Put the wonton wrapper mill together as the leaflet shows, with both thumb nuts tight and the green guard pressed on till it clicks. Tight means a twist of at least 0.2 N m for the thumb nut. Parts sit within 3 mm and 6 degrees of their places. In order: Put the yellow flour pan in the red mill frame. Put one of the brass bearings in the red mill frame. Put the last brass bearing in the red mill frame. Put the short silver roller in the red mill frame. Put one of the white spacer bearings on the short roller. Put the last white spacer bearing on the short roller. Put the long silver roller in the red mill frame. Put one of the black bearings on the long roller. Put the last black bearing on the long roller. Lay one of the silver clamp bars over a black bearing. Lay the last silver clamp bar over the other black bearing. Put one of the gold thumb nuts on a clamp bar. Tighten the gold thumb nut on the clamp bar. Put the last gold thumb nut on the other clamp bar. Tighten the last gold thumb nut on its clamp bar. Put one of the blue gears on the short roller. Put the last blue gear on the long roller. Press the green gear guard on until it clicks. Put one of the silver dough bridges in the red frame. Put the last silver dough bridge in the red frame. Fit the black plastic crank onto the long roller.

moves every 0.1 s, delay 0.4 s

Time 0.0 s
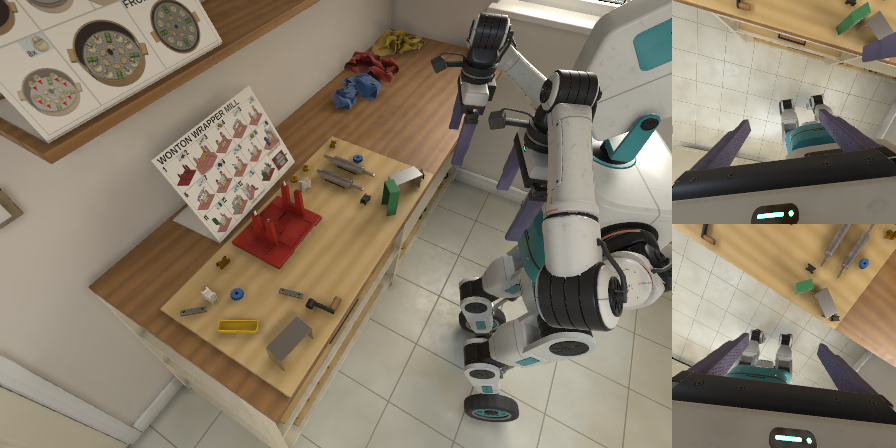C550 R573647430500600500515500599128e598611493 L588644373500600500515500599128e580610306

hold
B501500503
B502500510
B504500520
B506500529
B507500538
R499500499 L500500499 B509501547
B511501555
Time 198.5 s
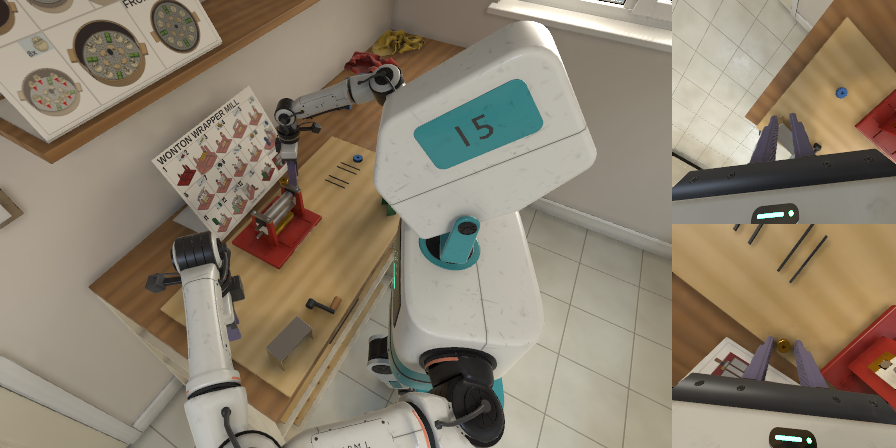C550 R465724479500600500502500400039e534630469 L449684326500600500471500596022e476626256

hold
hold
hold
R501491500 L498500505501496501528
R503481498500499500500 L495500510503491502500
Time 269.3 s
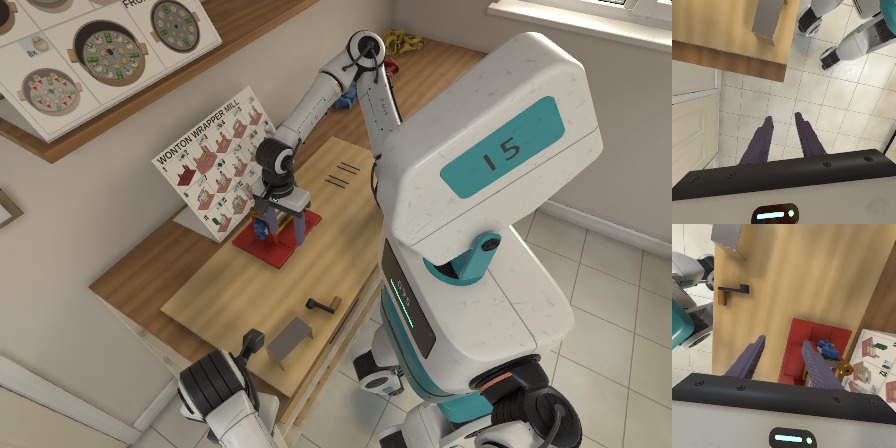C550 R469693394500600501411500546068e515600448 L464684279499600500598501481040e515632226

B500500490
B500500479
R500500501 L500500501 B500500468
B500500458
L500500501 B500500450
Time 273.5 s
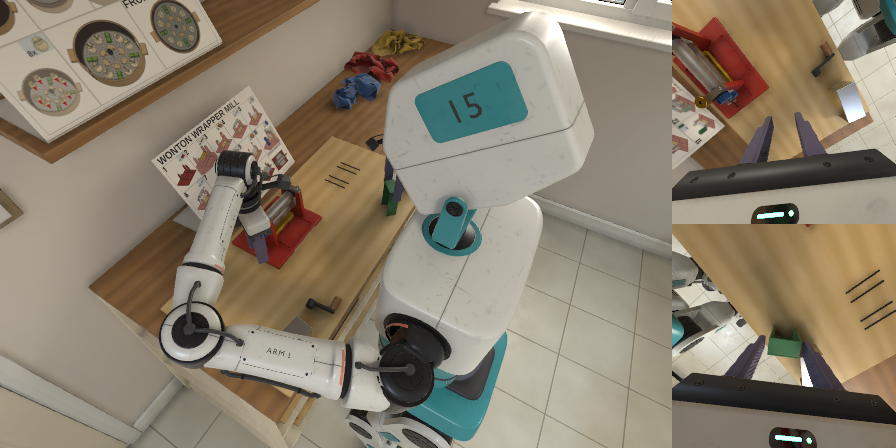C550 R543704447500600500475500597068e607599450 L455683374500600501551501414040e449633301

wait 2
R500494500499499500500
R499487499499495500500
R495487496500484500500
R492491493501473500500
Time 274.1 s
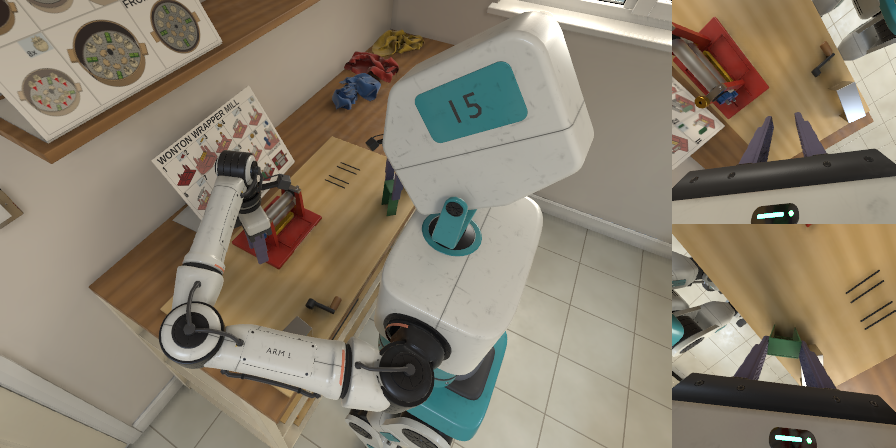C550 R543704447500600500475500597053e607599450 L455683374500600501551501414040e449633301

R491495491500467500500
R490497491499465500500
R490498492499464500500
R491498492500464501500
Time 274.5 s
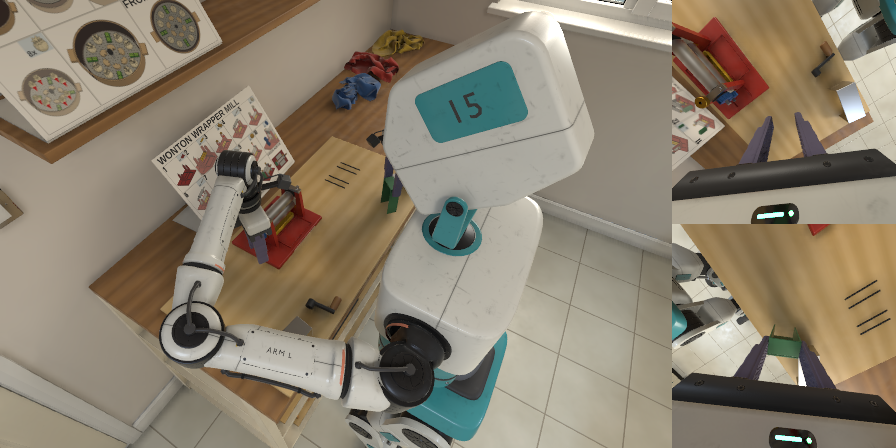C550 R542700446500600500464500593053e609599450 L455683374500600501551501414040e449633301

R491498492500465501500
R492499493500465500500
R492499494500464500500
R492499493499464501500
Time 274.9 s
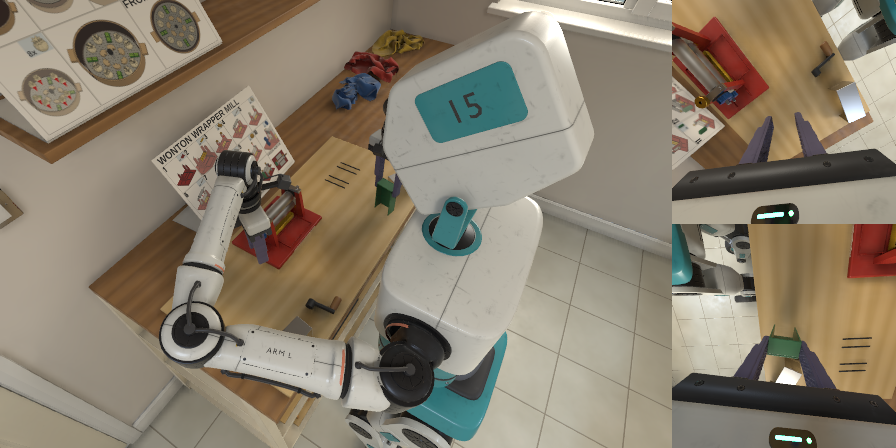C550 R537698442501600500417501556053e605603454 L455684374500600501551501414040e449633301

R493499493499465501500
R493500494500465501500
R493500494500464500500e491505506
R493499494500464500500e490505506
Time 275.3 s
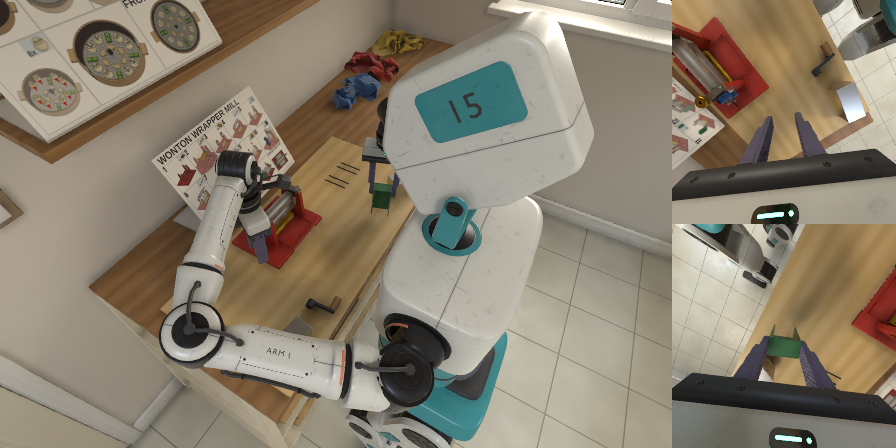C550 R533698439500600500400500503053e601605457 L455684374500600501551501414040e449633301

R493499494500465501500e491505504
R493500494500464501500e492504503
R494500494500464500500e491504503
R493500494500464500500
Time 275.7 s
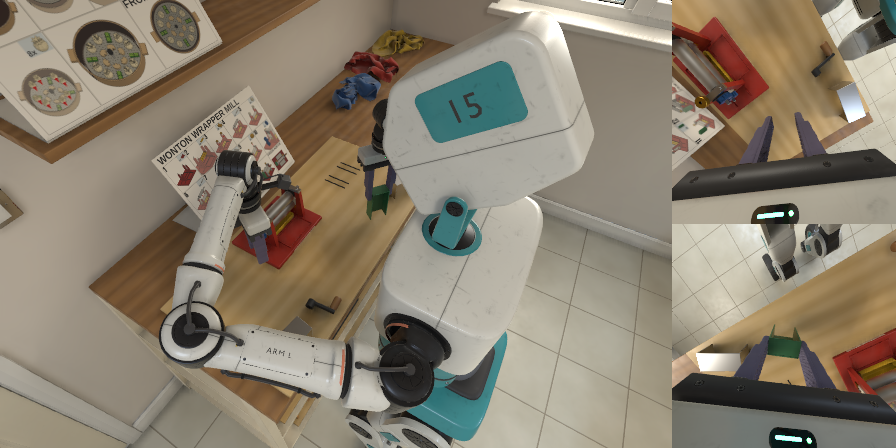C550 R530698436500600500413500450053e597606459 L455683374500600501551501414040e449632301

R493500494499464500500
R493500494499465500500
R493500494500465501500
R493500494500464501500
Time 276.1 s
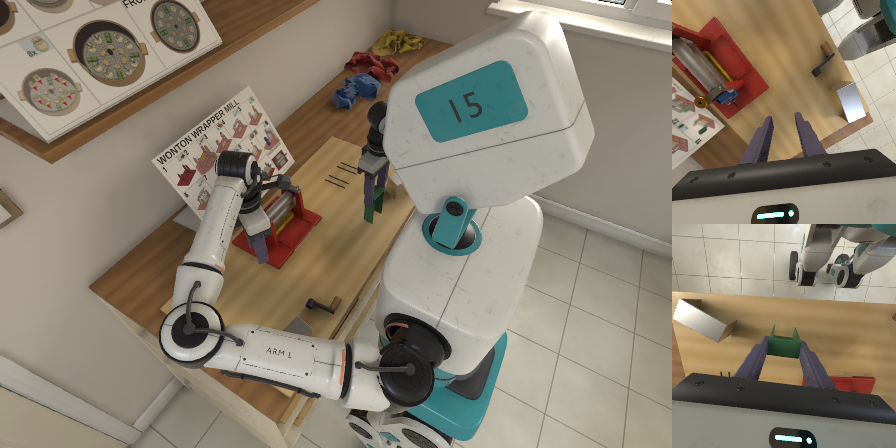C550 R527698433500600500453500412053e593608461 L455684374500600501551501414040e449633301

R494500494500464500500e490505503
R494501494500464500500e490505503
R493501494500464500500e490504503
R493500494500464500500
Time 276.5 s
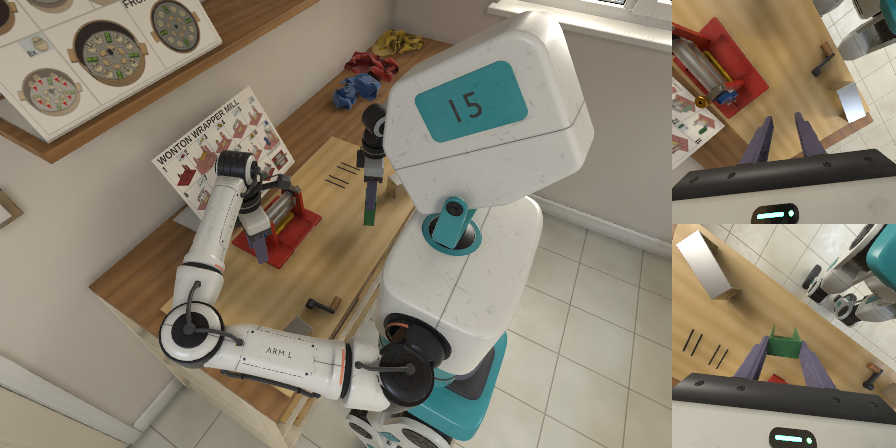C550 R524698431500600500506500400053e589608461 L455683374500600501551501414040e449632301

R493500494499465501500
R492501494499465501500
R492501493500464500500
R492501493500464500500
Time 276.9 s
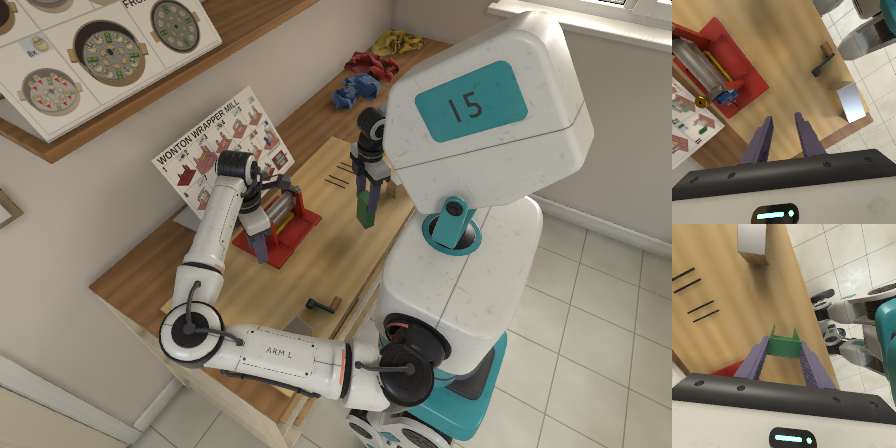C550 R521698428500600500559500419053e584610463 L455683374500600501551501414040e449632301

R493501493500464500500e489506502
R493502493500464501500
R492502493500464501500
R491502492500465500500
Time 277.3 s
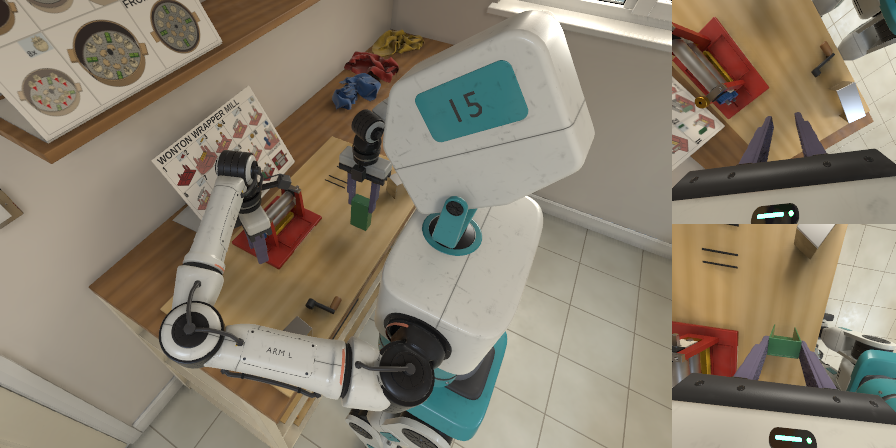C550 R518698425500600500592500462053e579611463 L455684374500600501551501414040e449632301

R490503491500465500500
R490503491500465500500e485506500
R492505493500470500500
R493506494500477501500
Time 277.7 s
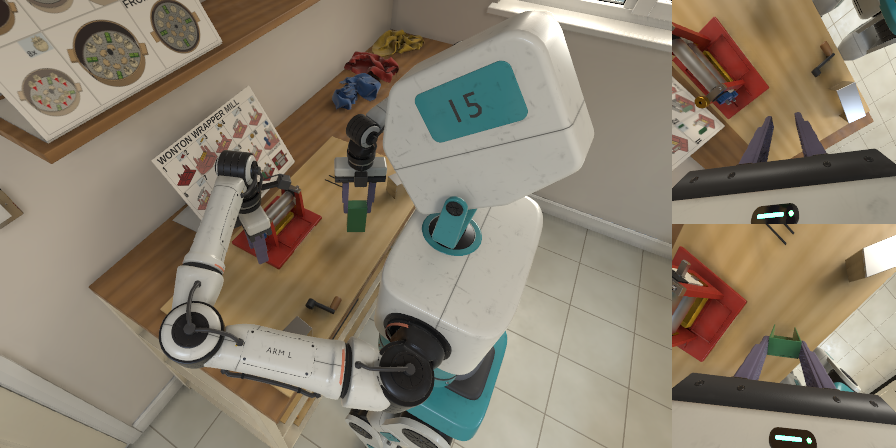C550 R515699422499600499599501510053e576612463 L455683374500600501551501414040e449633301

R495506496500485501500
R499506498500492500500
R500506500500497500500
R500505500500499500500
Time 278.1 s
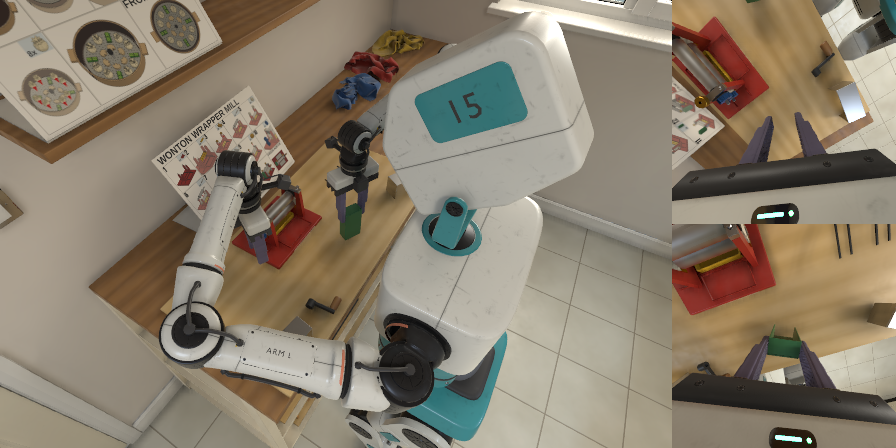C550 R510701418500600500579500561053e568615462 L455684374500600501551501414040e449633301

R500503500
hold
hold
R500500500500500500515
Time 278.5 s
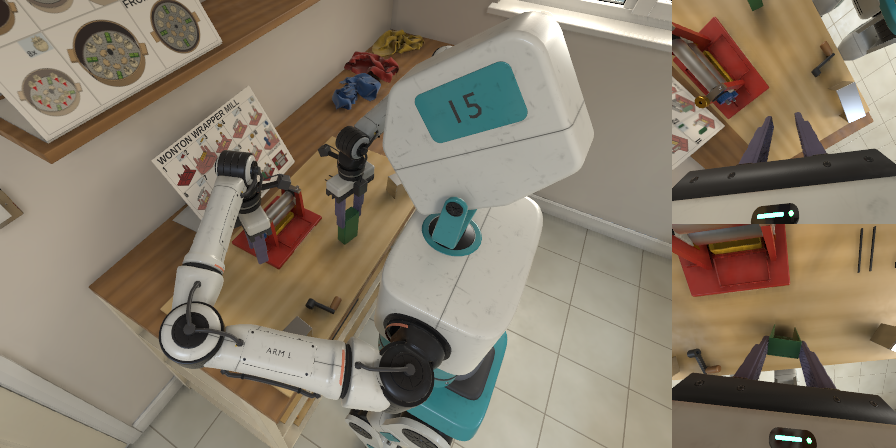C550 R509704418500600500572501570053e566615463 L455683374500600501551501414040e449633301

R500500500500500500510
hold
hold
hold
hold
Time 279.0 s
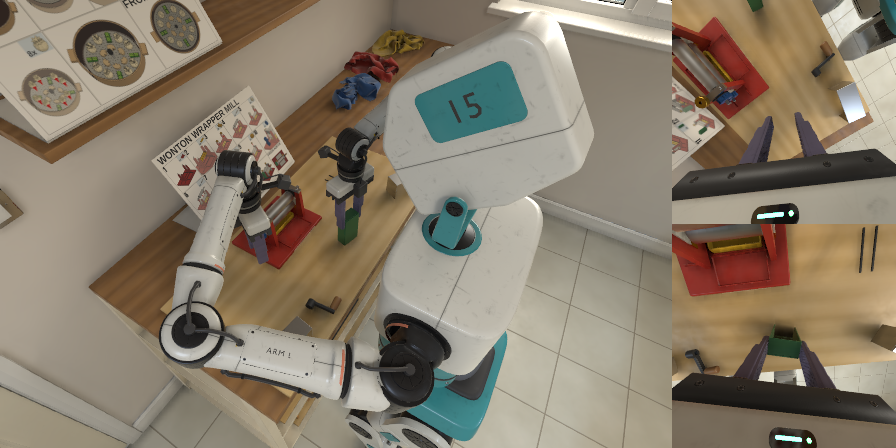C550 R509704418500600500571500570053e566616463 L455684374500600501551501414040e449633301

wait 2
R500493500 L505498504500502500528
R500484500 L512496509500505501500
R502471503 L523496518501512502500
R505461509e518492501 L534497527502519502500
R512460523e530499505 L540499532502525502500
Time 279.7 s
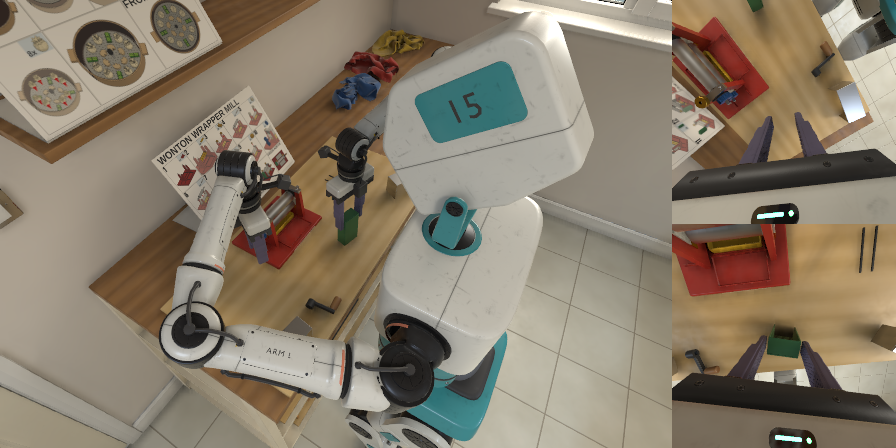C550 R510704418500600500572500570063e567615462 L455683374500600501551501414040e449632301

R520464537e540506508 L542501534501530503500
R525473547e545514510 L541503533501532504500
R528482553e544519509 L539503531502532505500
R529490555e541524507 L538505530502532505500
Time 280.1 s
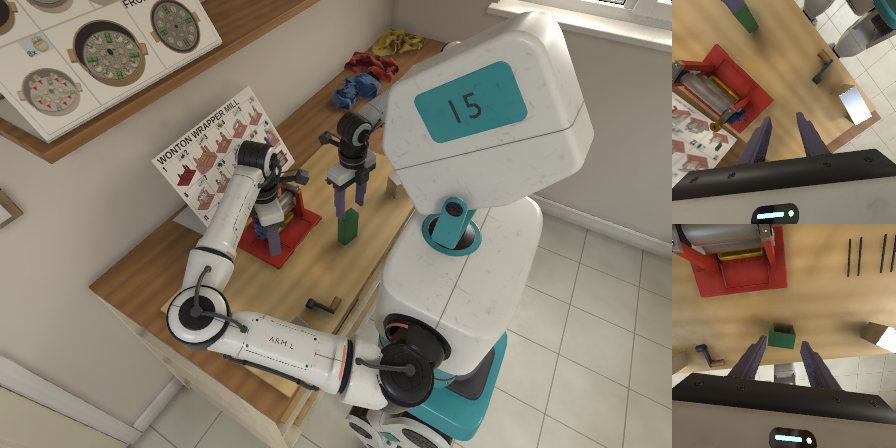C550 R510692419499600500572501570063e571612462 L465682382498600502535503406057e451631309

R530495556e537526504 L539506531501531504500
R530500556e533526502 L540508532500530505500
R529503554e527526501 L539510532500529505500
R526506548 L534511527500523504500
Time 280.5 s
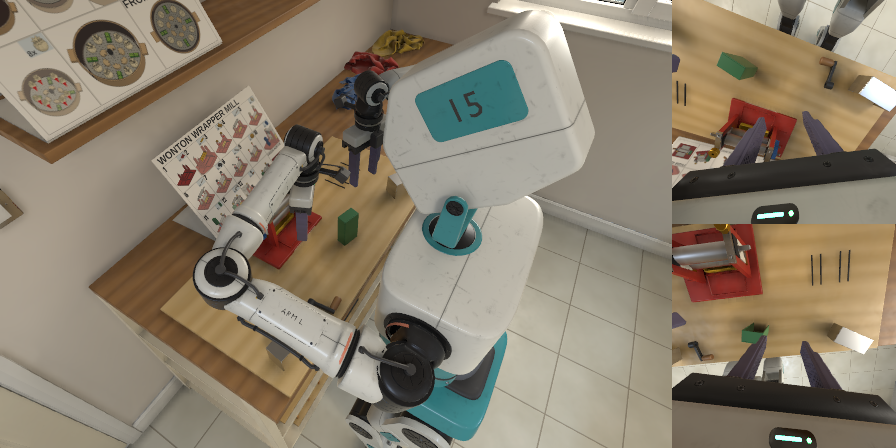C550 R522679442499600499571502570063e596621467 L485683398493599507481505402068e459630329

R521509540 L527512521501516503500
R514509528 L517511514501510502500
R508509517 L509510508501506501500
R504507509 L504507504
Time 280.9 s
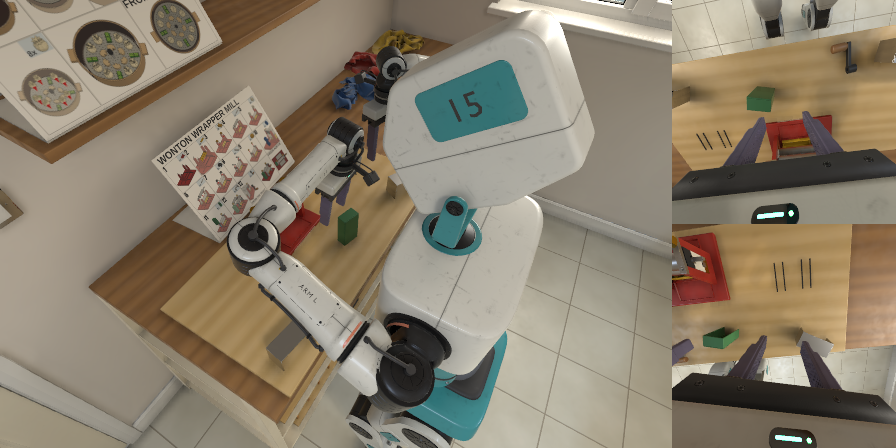C550 R535679465499600498571502570063e609633468 L502687412489599510440501420068e470630344

R502505504501500499500 L502505501500501500500
R501503501
hold
hold
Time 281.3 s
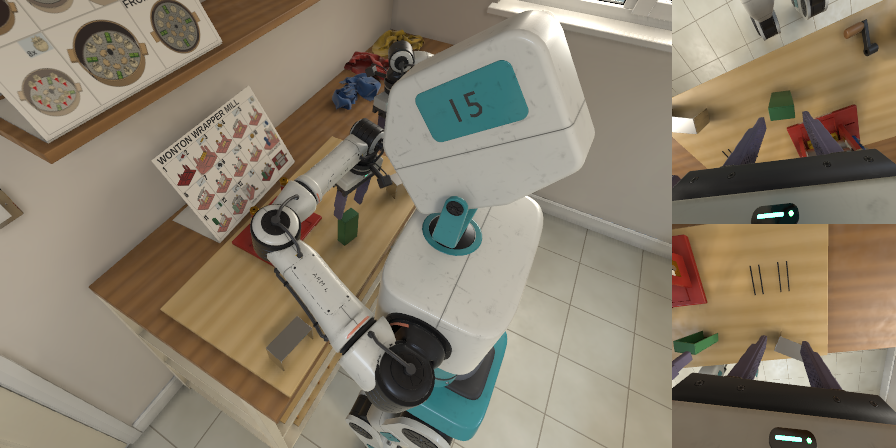C550 R541682476499600499571501570063e612636467 L509692418488598512429500429068e474632348

hold
hold
L501505499
L501511498
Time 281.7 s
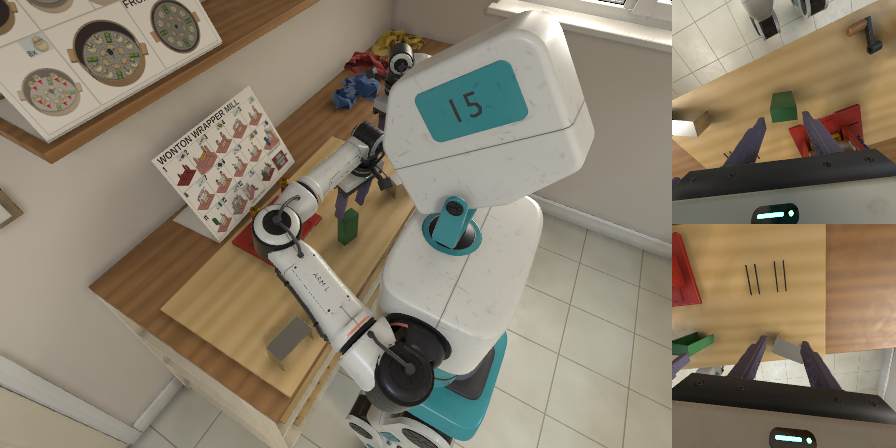C550 R541683477500600500571500570063e612637467 L509693418488598512429500430068e474632348

L501517498
L500520499
L500517500
L500512500
L501507500
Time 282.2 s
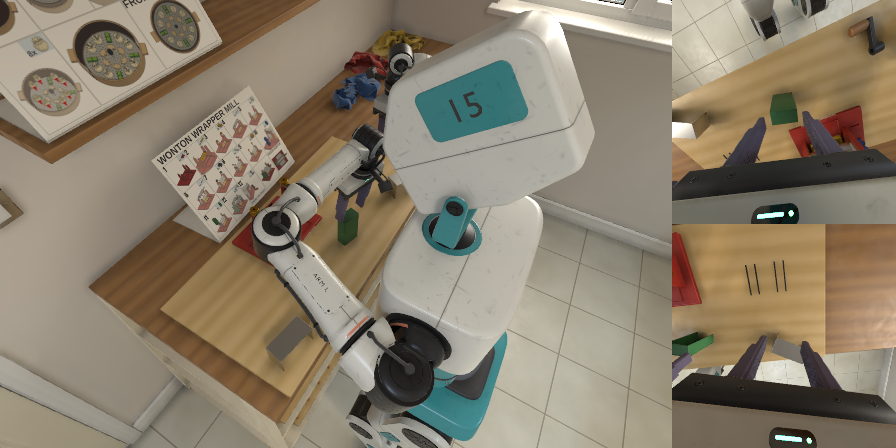C550 R541683477500600500571500570063e612637467 L510695417488598512429500430068e474633348

L500504500
L500502500
hold
hold
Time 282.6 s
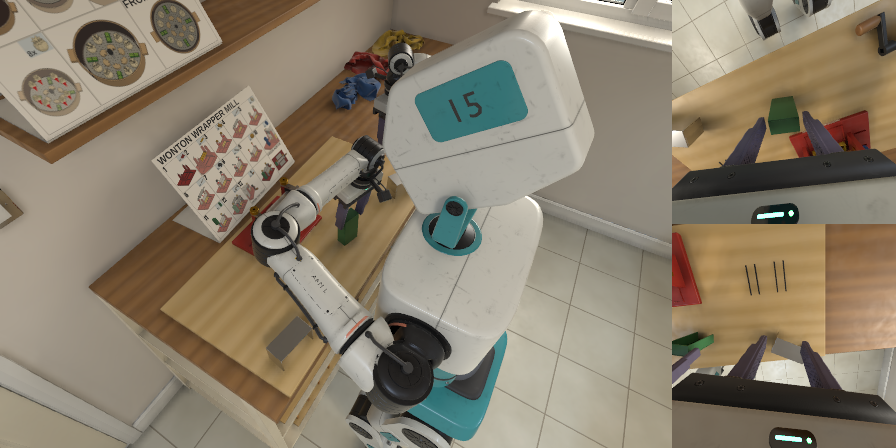C550 R541683477500600500571500570063e612637467 L510703417488598512429500430068e473637349

L500500500500500500476
hold
hold
hold
hold
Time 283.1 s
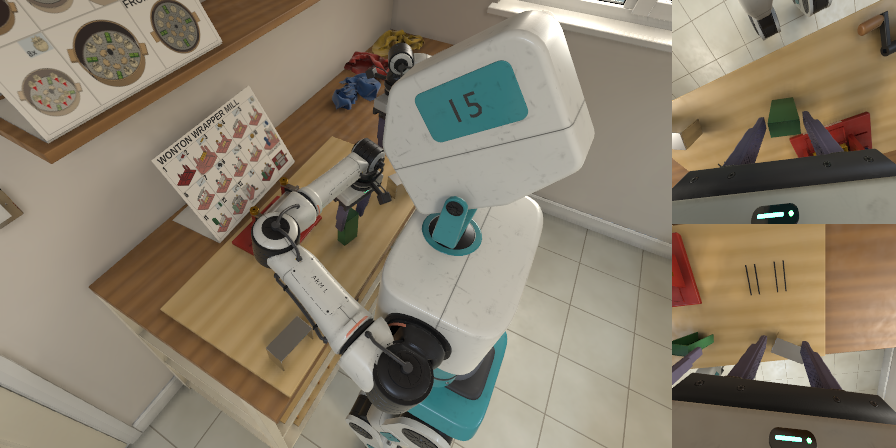C550 R541683477500600500571500570063e612637467 L510704417488598512429500430068e473638349

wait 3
L500491500500501500500
L498480500500502500500
R500500500 L492465499499507499500
L484453497499513499500
